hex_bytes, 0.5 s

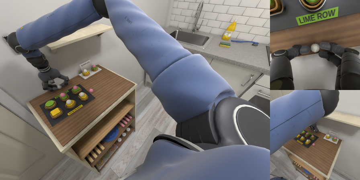R -547 544 568, -11 98 18, -84 1 -55, 25, tips 0 -25 159, 15 22 160, -15 22 160. Base. Camera 564, 0 71 70, 100 0 0

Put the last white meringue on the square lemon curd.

805800811800800800ECA80083A7FE8007B28038007C57FB800800800
